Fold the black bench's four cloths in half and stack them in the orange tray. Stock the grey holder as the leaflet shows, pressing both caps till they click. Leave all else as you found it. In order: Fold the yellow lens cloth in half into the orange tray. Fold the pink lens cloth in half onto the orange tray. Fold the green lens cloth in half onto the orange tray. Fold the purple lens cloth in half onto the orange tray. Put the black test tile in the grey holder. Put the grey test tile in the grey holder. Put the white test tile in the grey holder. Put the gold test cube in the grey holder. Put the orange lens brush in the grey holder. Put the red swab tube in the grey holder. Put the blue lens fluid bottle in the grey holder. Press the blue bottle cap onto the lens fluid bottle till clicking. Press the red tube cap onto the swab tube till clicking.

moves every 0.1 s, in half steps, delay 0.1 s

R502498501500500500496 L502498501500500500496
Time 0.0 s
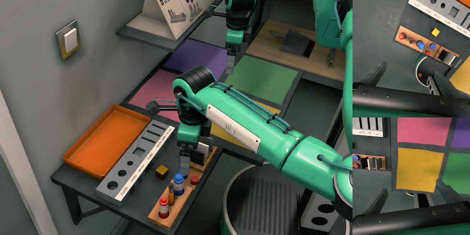C544 R545671491500600500522500598110e543626584 L508677400500600500522501598110e575621336

R508500506500494500500 L507498504500510500500
R515502513500484500497 L515498511500522500497
R521502520500476500500 L518498514500532500500
R522502521500474500496 L520500516500536500496
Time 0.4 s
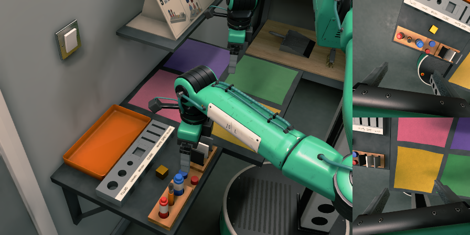C544 R547671493500600500512500599103e544625586 L509677401500600500535500594103e575620336

R522502521500474500500 L520500516500536500500
R521504520500474500497 L518500516500534500497
R521504520500474500500 L518500516500536502500
R521502520500474500496 L520500516500536502496
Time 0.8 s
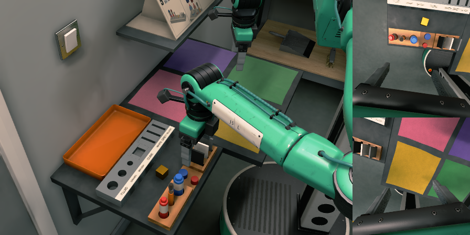C544 R551672497500600500493500600096e545624590 L513677405500600500558500581096e574618335

R521502520500474500500 L520500514500536500500
R521504520500474500497 L520498516500534500497
R521504520500474500500 L518498516500534500500
R521502520500474500496 L520500516500534500496
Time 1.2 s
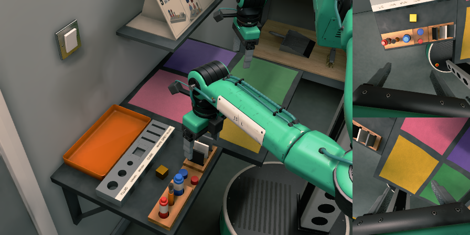C544 R555673501500600500474500597089e546622594 L516678408499600500577501564089e574617335

R521502520500474500500 L520500516500536500500
R521502520500474500496 L520500514500536500496
R522504521500474500500 L520500514500536500500
R522504521500474500497 L518500516500534500497
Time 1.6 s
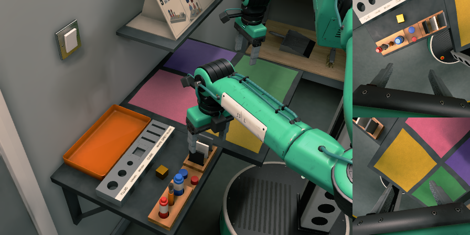C544 R558674504500600500458500591081e547620596 L520678410500600500589500545081e574616335

R521504520500474500500 L518500516500534500500
R521502520500476500496 L518500516500534500496
R521502520500476500500 L520500514500536500500
R521504520500474500497 L520498516500536500497
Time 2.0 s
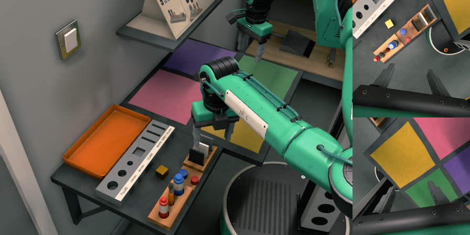C544 R563675509500600500440500580074e549618601 L524679413500600500598500517074e573617335

R521504520500474500500 L520498516500536500500
R521504520500474500496 L520500516500536500496
R521502520500474500500 L518500516500534500500
R522502521500474500497 L518500516500534500497
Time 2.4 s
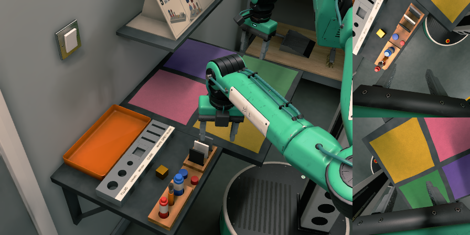C544 R567676512500600500426500567067e550616604 L527679416500600500600500491067e572618336

R521504520500474500500 L520500516500536500500
R523504519500474500496 L520500516500536500496
R521504520500474500500 L518500516502534500500
R522504521500474500500 L518500514502534500500
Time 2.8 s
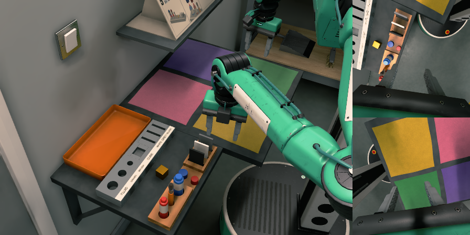C544 R570676516500600500416500554060e552615606 L530679419500600500595500469060e571619336

R516502515500482500500 L515500511500526502500
R510500508
R505498503500498500500 L505498503
L502498501500500500500
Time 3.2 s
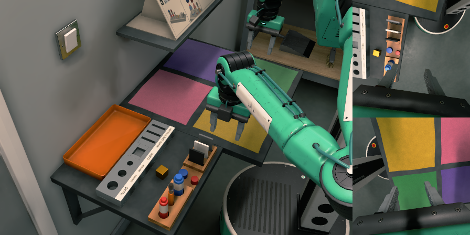C544 R573677518500600500411500545060e553614609 L532680421500600500590500455060e571619336

hold
B497503496
B489511485
B478523471
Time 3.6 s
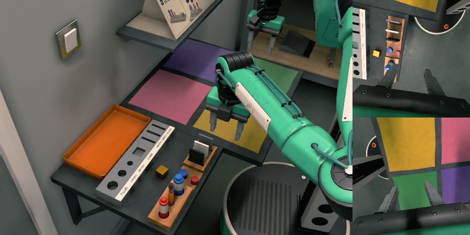C544 R574677518500600499411500546060e556614608 L532680421500600500589500454060e570619335

B468533460
B462539452
B460542448
B461542449
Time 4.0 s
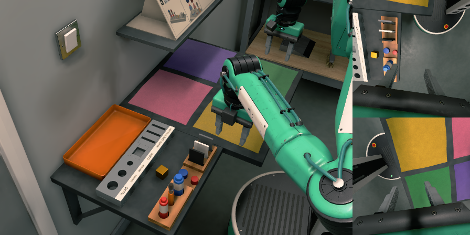C544 R591677505500600500418500557060e584614598 L536679415499600500582501442060e561619326

B466536455
B474528465
B484517478
hold
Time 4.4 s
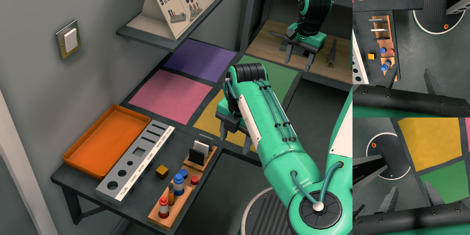C544 R601677494500600500425500566060e605613588 L537680410500600501575501434060e553620320

hold
hold
hold
L504498493
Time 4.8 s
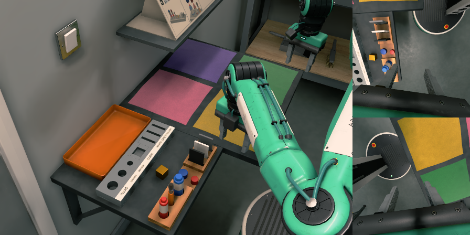C544 R600677496500600500425500566060e605613588 L537680412500600500575500434060e553620320

hold
hold
hold
R501500504
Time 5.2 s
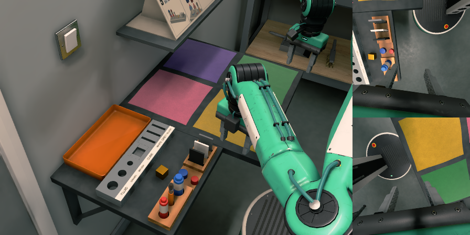C544 R601677495500600500425500566060e605614587 L537680411500600500575500434060e553619320

hold
hold
R505498497
R509500494497504497500
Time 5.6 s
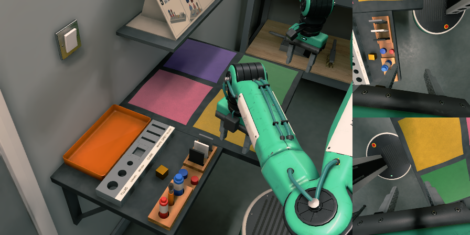C544 R601677495500600500425500566060e604614587 L537680411500600500575500434060e553619320

R515502486492508492500
R521502478486512487500
R529502468484516483500
R535500458480522478500
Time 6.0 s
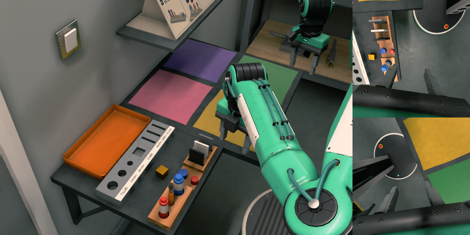C544 R604677491507600493429510570060e606616588 L537680411500600500575500434060e553619320

R541494449474526471500e521528501
R543488440471532466500e526532504
R543480432468538461500e531538501
R542470426466542455500e537546501
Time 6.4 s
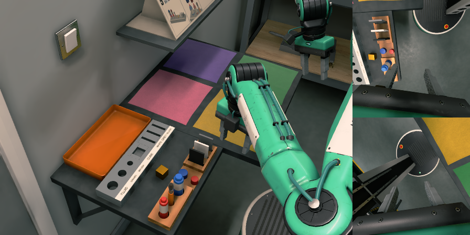C544 R612676480524593472450537579060e610622588 L537680411500600500575500434060e553619320

R536458421462548447500e543548500
R528446419461552442500
R511432419462556435500
R494420423460560427500
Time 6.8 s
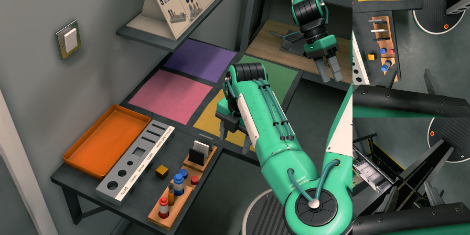C544 R618664461541563434508570571060e620635587 L537680411500600500575500434060e553619320

R473414432460564419500e563552495
R448412449458568413500
R424414467458570405500
R398426488459570399500
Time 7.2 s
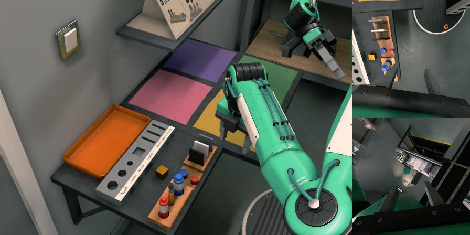C544 R607646450527516405575558531060e634646585 L537680411500600500575500434060e553619320

R367448512456574389500e581548484
R334488538457578383500e577546479
R317538559459580384500e564544474
R316582574465580391500e546540468
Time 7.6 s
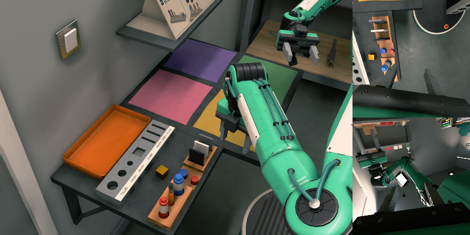C544 R580641454480487403598492481060e645653582 L537679411500600500575500434060e553619320

R330618587469578398500
R350642601469580405500
R373654613468582411500e518536463
R402644621468582419500e514532464
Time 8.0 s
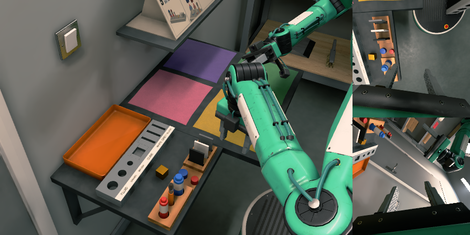C544 R545666473427502432546427449060e652660576 L537680411500600500575500434060e553619320

R427618623469582431500e509530463
R450588615474578443500e507530459
R468562605478572452500e502530458
R488548594480566453500e500530457
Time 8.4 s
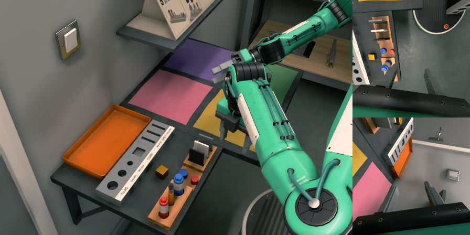C544 R530691500408535481473410465060e655668566 L537679411500600500575500434060e553619320

R507544581482560453500e499528455
R523544570482556453500e499526455
R538544556482550453500e500524457
R552544543482544451500e498522459
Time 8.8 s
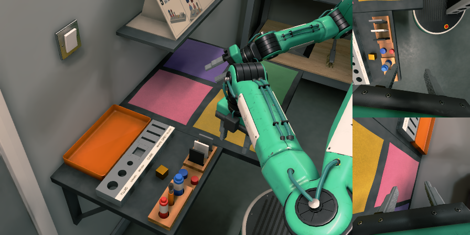C544 R532699513421560506439421491060e655672560 L537680411500600500575500434060e553619320

R561540532482540451500e499520461
R567536523482534453500e501520461
R569530512483530455500e501518463
R569524506485524456500e500514465
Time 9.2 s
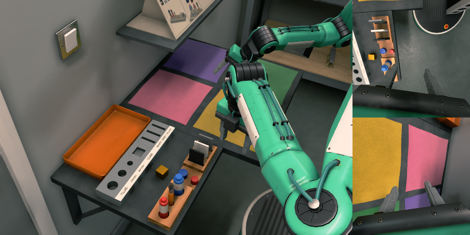C544 R547709520453587513416451523060e657677550 L537680411500600500575500434060e553619320

R568516500486520460500e498512467
R565512496487518462500e499512471
R560506494488514466500e498510474
R554502493489510470500e499508478
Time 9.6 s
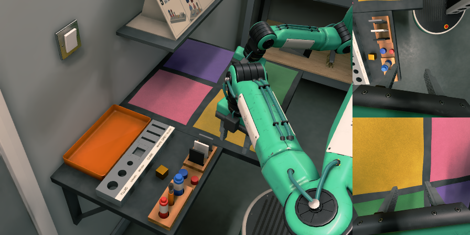C544 R560712519479598508410478538060e657680544 L537680411500600500575500434060e553619320

R548500493489508474500e499506480
R541498492490506478500e500506484
R534496494494506483500e499504488
R526496496495504487500e498504490
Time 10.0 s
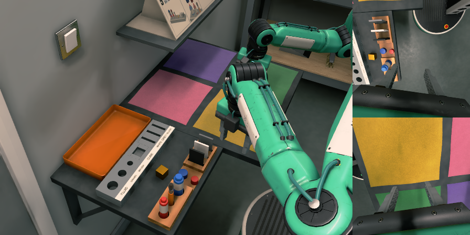C544 R568713517495600502410494543060e658681541 L537680411500600500575500434060e553619320

R518496498496502491500
R510498500
hold
hold
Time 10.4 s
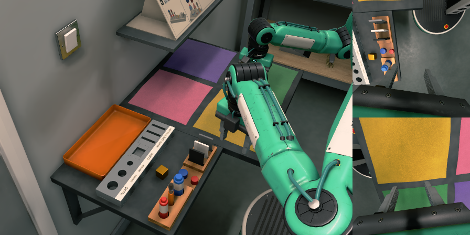C544 R570712517500600500410500544060e658681540 L537680411500600500575500434060e553619320

hold
hold
R504498501
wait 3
R502502500 L506508525500498500500
R502506500500502500500 L510520551500496500497
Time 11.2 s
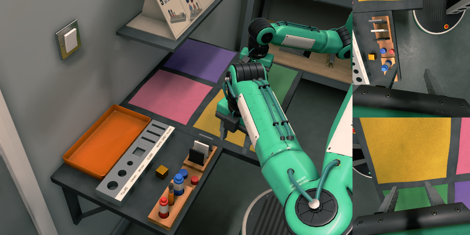C544 R571712517500600500410500544060e658681540 L537680411500600500575500434060e553622321

R502510501 L514526565500494500500
R503510503500502500497 L513526563500494500500
R504508501 L513524563500494500500
R504508499500502500500 L513524561500494502497
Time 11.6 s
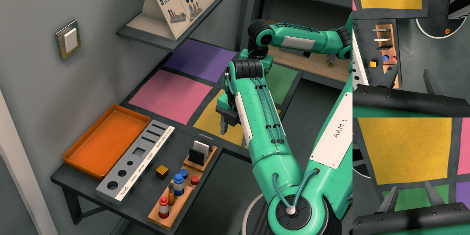C544 R571714517500600500411500545057e659681540 L539685424500600500578500437057e552641334

R502508500 L513524561500494502500
R502508501500502500500 L513524561500496500500
R502508501 L513526563500496500500
R502510501500502500497 L513524563500494500500
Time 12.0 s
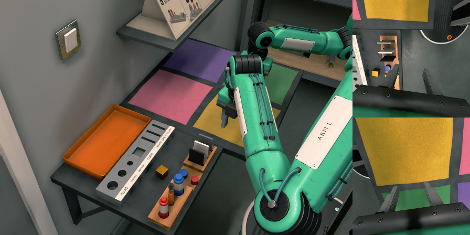C544 R571716517500600500411500546057e659681539 L541690435500600500580500440054e551650344

R502508500 L513524561500494500500
R502508500500502502500 L513524561500494502496
R502508500 L513526561500494502500
R502508501500502500500 L512526559500494500500
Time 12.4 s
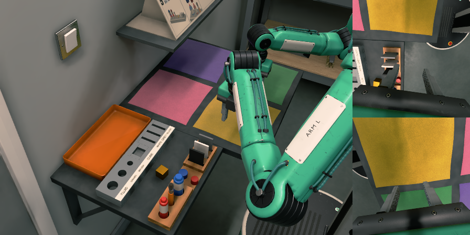C544 R571718517500600500412500547054e659681539 L543696448500600500582500443050e551660358

R502508501 L511536555
R502508500500502500497 L508548550500496500500e516530548
R502508500 L507554548
R502508500500502500500 L507554546502496501500
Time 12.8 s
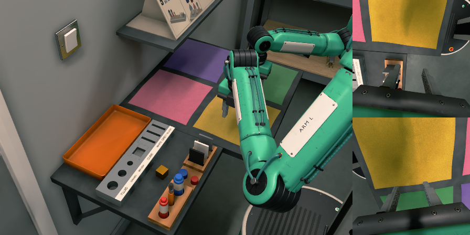C544 R571720517500600500412500548051e660682538 L545706461500600499585499447050e554668372

R502508500 L505554546502496501500
R502508500 L505554544500496500500
R502508500500502500500 L505554546500496500500
R502508500 L505550544
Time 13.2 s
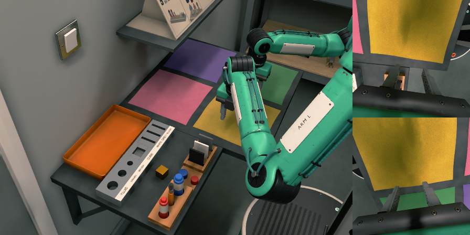C544 R571722517500600500413500549051e660682538 L546716469500600500586500449050e556671378

L505530528
hold
L502500500
R502500500
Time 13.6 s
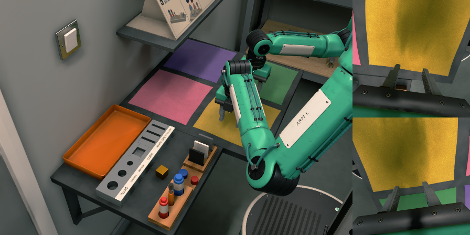C544 R571723517501600500413500550051e660682538 L546723476500600500586500450050e557673383

R502502500 L501500498500498500500
R502516500 L502512500
R501528498 L502528500
R501536498 L501538498
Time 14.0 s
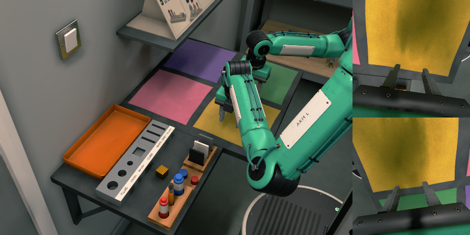C544 R571726517501600500413500550051e661682538 L546725475500600500587500450050e558673383

R501538498 L501538496
R500538498 L501536498
R500534498 L501534498
R502520500 L501522498
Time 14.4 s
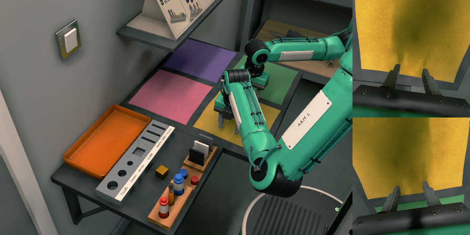C544 R571733517501600500413501550051e661682537 L546732475500600500587500450050e559674383

R502506500
hold
L502498500
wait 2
L502498500
L504496499
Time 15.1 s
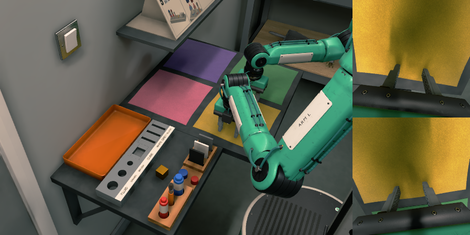C544 R570736517501600500413500550051e661682537 L546735475500600500587500450050e560674383

hold
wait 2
R502500500 L502500500
R502502500 L502502500
R502504500 L502504500
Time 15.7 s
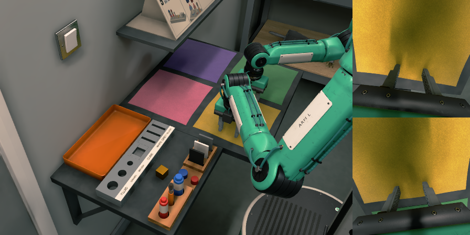C544 R570736517501600500413500550051e661682537 L547735475500600500587500450050e560674383

R501504498 L500506500
R501504498 L500506500
R501506498498500500497 L502504500
L502504500
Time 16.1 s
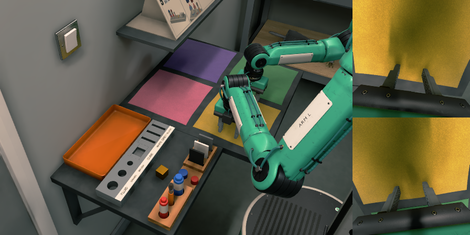C544 R571736517500600500413500550050e661682537 L547737475500600500587500450050e560674384

R501504498500500500500 L502504500
L502504500
hold
hold
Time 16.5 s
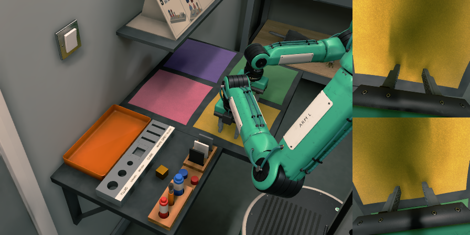C544 R570736517500600501413500550049e661682536 L547737475500600500587500450050e560674384

R501504498498500500495 L502504500500500500494
hold
hold
R504502499
R504502499500500500494 L501504498502500500493
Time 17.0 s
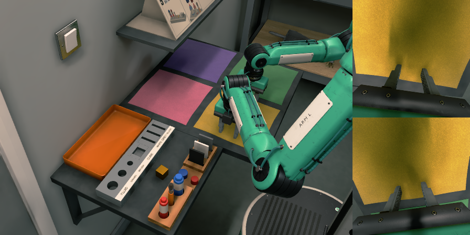C544 R570736517500600500413500550045e662682537 L547737475500600500587500450045e560674384

R502504500
L501502498500500500500
hold
R502504500500500500493 L501504498500500500494
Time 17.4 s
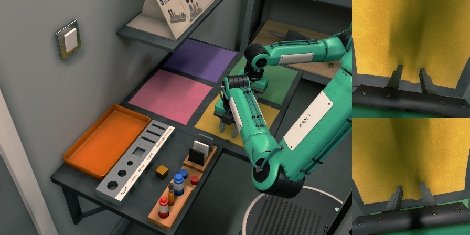C544 R571736517500600500413500550040e662682537 L547737475500600500587500450038e560674383

hold
hold
R502502500
R502504500500500500494 L502504500500500500494
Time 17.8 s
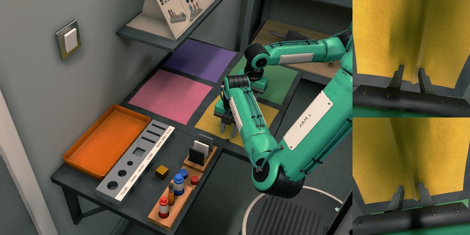C544 R570736517500600500413500550033e662682537 L547737475500600500587500450033e560674383

hold
hold
hold
R502504500500500500493 L500504498500500500493
hold
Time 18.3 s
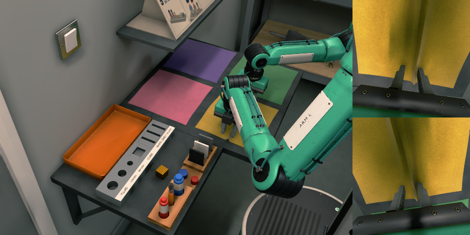C544 R570736517500600500413500550028e662682537 L547737475500600500587500450028e560674383

hold
hold
R502502500500500500494 L501504498500500500494
hold
R502504500
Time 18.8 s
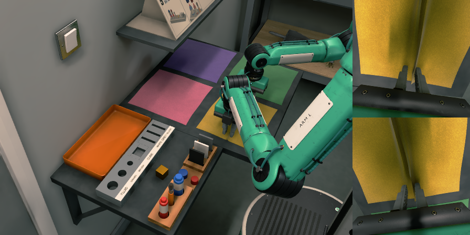C544 R571736517500600500413500550017e662682537 L547737475500600500587500450017e560674383

hold
R502504500500500500493 L501504498500500500494
hold
L500504500
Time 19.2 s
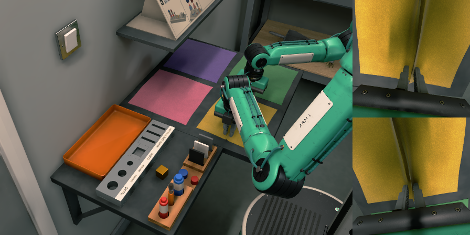C544 R570736517499600500413500550012e662682537 L547737475500600500587500450012e560674383

hold
R502504500500500498496 L500504500500500500495
hold
hold
hold
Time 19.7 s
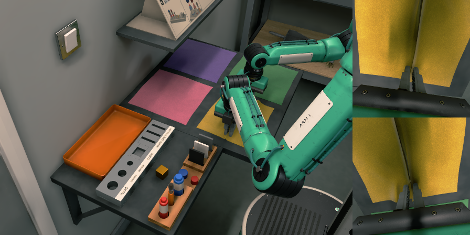C544 R570736517500600500413500550010e661682537 L547737475500600500587500450006e560674384

R504504499500500500495
R504504499500500500495
L500502498
hold
hold
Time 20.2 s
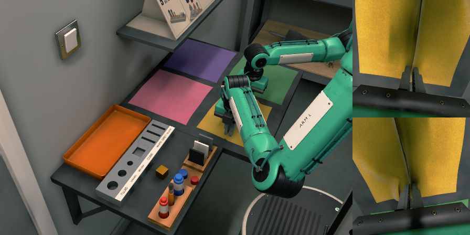C544 R570736517500600500413500550006e661682537 L547737475500600500587500450006e560675383

L498504500
hold
R502506500
hold
hold
R504504499
hold
hold
L498502499
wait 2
L498504500
R502506500
hold
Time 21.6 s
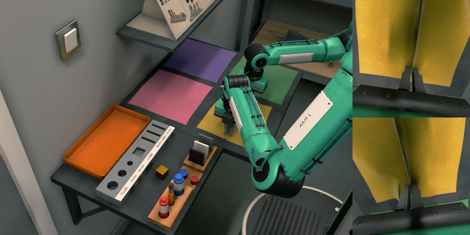C544 R570736517500600500413500550006e661682537 L547737475500600500587500450006e560674384

hold
R502504500
hold
hold
hold
L498502499
hold
hold
L500504500
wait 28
R504494499 L500492498
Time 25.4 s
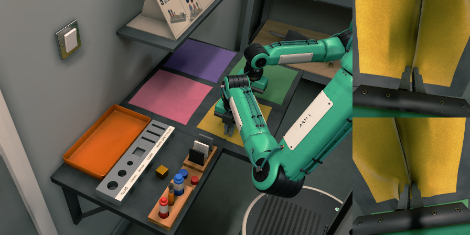C544 R570736517500600500413500550006e661682537 L547737475500600500587500450006e560674384

R504484499 L500482498
R502476500 L500474500500500502495
R502472500 L502472500
R501470498 L502470500
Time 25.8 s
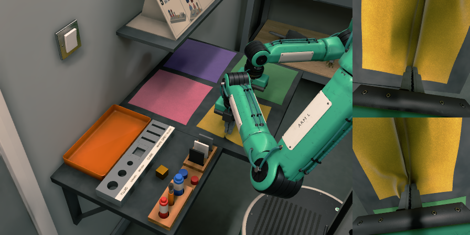C544 R571733517500600500413500550003e662682537 L547733475500600500587500450002e560674383

R502472500 L501472498
R500472500 L502472500
R500476500 L500476500
R501484498 L500484500
